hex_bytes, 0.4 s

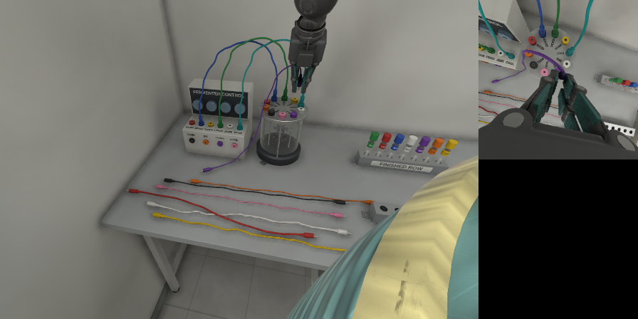R 170 272 645, 8 93 36, 98 0 -21, 12. Base. Camera 602, -1 66 75, 100 1 0

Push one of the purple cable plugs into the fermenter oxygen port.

80C7F9A0180880B807FFF800800800
